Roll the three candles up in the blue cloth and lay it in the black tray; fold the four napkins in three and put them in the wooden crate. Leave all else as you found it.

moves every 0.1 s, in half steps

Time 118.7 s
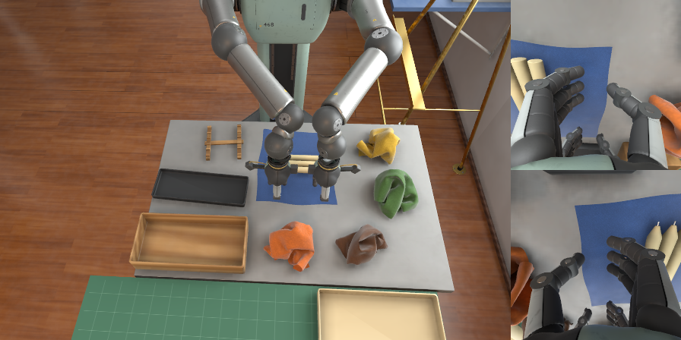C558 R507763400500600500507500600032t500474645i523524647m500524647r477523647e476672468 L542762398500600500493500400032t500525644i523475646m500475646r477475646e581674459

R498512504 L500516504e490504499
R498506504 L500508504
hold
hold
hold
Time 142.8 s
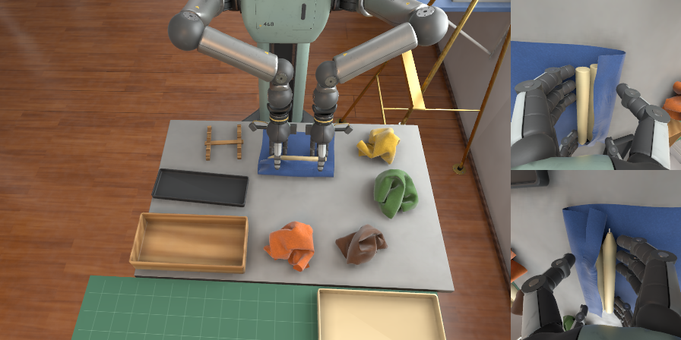C558 R509765431498594466508534594060t500460645i523538647m500538647r477538647e447663469 L544766430498594466493466406059t500540645i523463647m500462647r477462647e609664467

hold
R498498506496500500500t500503500i500497500m500497500r500497500e502494502 L498498502
R499500510492498500500t500505500 L498498504t500498500i500501500m500501500r500501500
R501498510490498501500t500501500i500499500m500499500r500499500 Lt500496500i500502500m500502500r500502500
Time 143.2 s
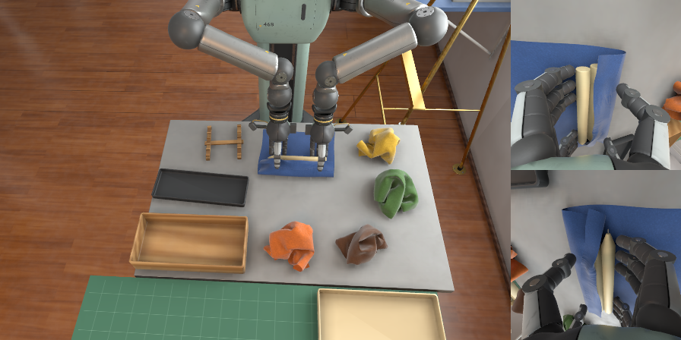C558 R509765432498594465508535593058t500461645i523537647m500537647r477536647e448663470 L544766430498594466493466406059t500540645i523463647m500462647r477462647e609664467

R499498510490500501500t500503500i500497500m500497500r500496500 L498498504t500499500
R498500508490500501500t500505500i500495500m500495500r500495500 L498498504498500498500t500497500
R498500508492500500500i500495500r500495500 Lt500499500i500501500m500501500r500501500
R498500506500500500500t500505500i500495500m500495500r500495500 L498500502502500500500
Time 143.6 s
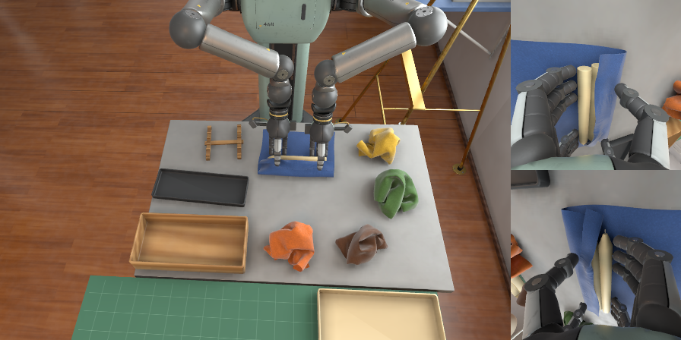C558 R509765433498591458507542590049t500466645i523532647m500532647r477532647e449662470 L543766431499594465492465406055t500537645i523464647m500464647r477464647e608664467

R500500504508500500500t500504499i500498499m500498499r500497499 L498500502506500500500
R500500502512500499500t500511498i500494499m500494499r500494499 L498500500508500500500
R500500500512500497500t500503500i500497500m500498500r500498500 L498500500508500500500
R498500500512500497500t500504500i500498500m500498500r500497500 L500500500508500500500t500499500i500501500m500501500r500501500
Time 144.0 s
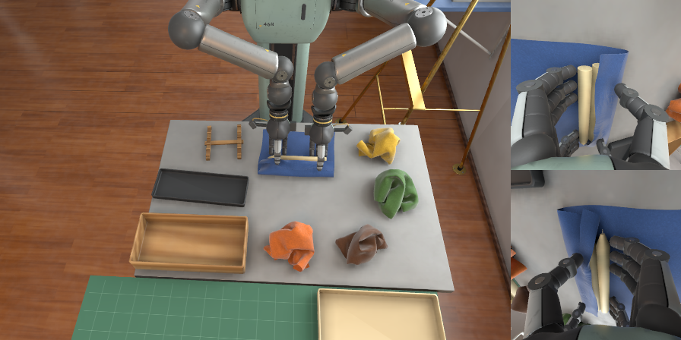C558 R510766434498593464507536593037t500473644i523527646m500527646r477527646e447663470 L543766431499596470492470405055t500537645i523464647m500464647r477464647e608665467

R498500500512500499500t500505499i500497500m500497500r500496500 L500500502508500500500i500502500m500502500r500502500
R500502500512500499500t500499500i500499500m500499500r500499500 L500500500508500500500t500496499
R502502502512500499500r500501500 L498500502508500500500t500499500
R500500502t500497501 L498500502
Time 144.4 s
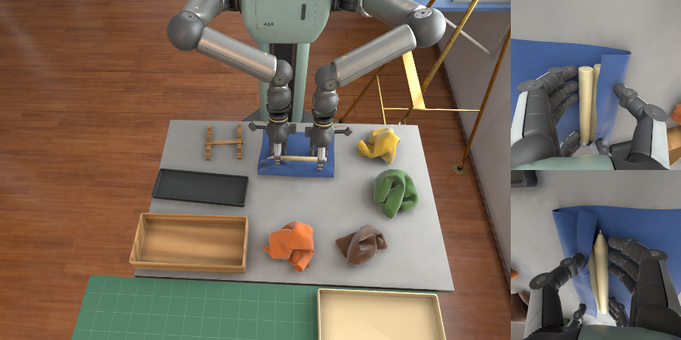C558 R510766433499596473508527596035t500474644i523526646m500526646r477525647e447664469 L543767431499597476492477403051t500535645i523466647m500466647r477466647e607665466

L500500502502500500500
Rt500498501 L500498502
hold
hold
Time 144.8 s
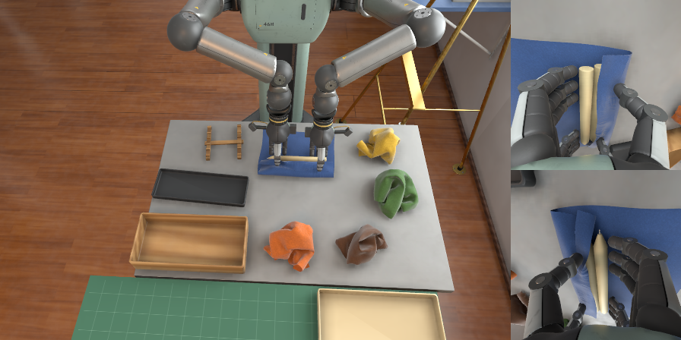C558 R510766434499596474508526596037t500472645i523526646m500526646r477526647e447664469 L543766431499597477492477403052t500536645i523466647m500466647r477466647e607665466

L498500502
hold
L500500502
R500502502
hold
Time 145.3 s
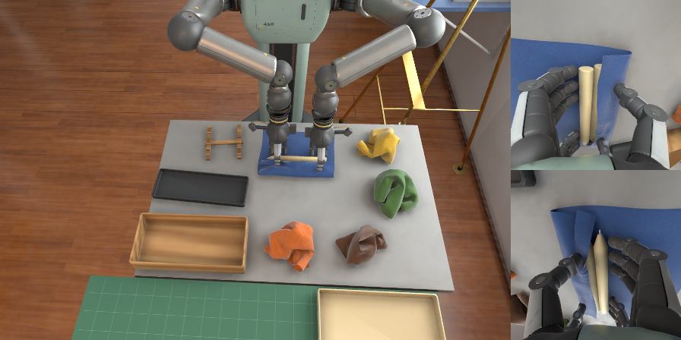C558 R509766434499596474508526596037t500472645i523526646m500526646r477526647e447664469 L543767431499597477492477403052t500536645i523466647m500466647r477466647e607665466

hold
R498498500
L498502502
hold
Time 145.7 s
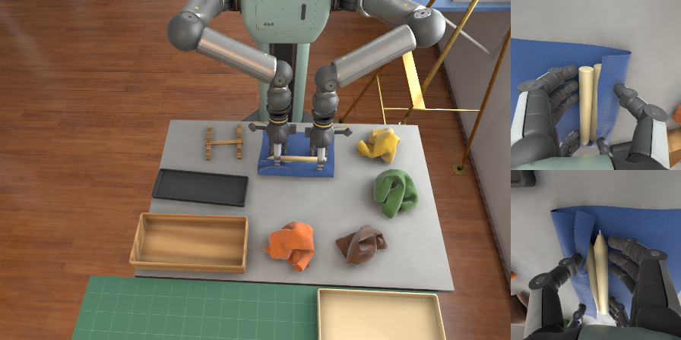C558 R509766433499596474508526596037t500472645i523526646m500526646r477526647e447664469 L543767431499597477492477403052t500536645i523466647m500466647r477466647e607665466

R500500502 L500500502
hold
hold
Rt500500499
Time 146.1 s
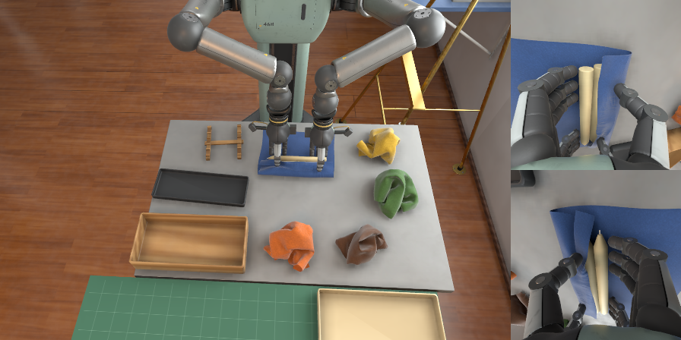C558 R510766433499596474508526596037t500471645i523526646m500526646r477526647e447664469 L543767431499597477492477403052t500536645i523466647m500466647r477466647e607665466

Rt500502499i500499500m500499500r500499500 Lt500498500i500502500m500502500r500502500
R500500502502500502500t500503499m500500501 Lt500497500
R500500500t500507499i500497500m500498500r500497500 L500502502500502502500t500492499i500504499m500504499r500504499
R500500500498500500500t500502500i500499500m500498500r500498500 L500502502498502502500t500497500i500503500m500503500r500503500
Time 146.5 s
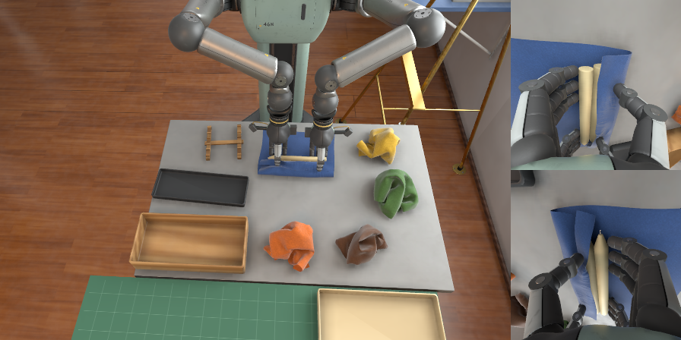C558 R510767433498597475507526596035t500474644i523525646m500526647r477526647e448664469 L543767431499597477492477403049t500534645i523468647m500468647r477468647e608665466

R498500502492500500500t500504500i500498500m500497500r500497500 L500500502498500500500t500496500m500503500r500503500
R498500502490500501500t500510498i500495499m500493499r500493499 Lt500490498i500506499m500506499r500506499
R498500502492500500500t500512496i500494498m500493498r500493498 Lt500487497i500507498m500507498r500507498
R498502500492500500500t500517494i500491498m500490497r500489497 L500502502t500482495i500510498m500511498r500511498
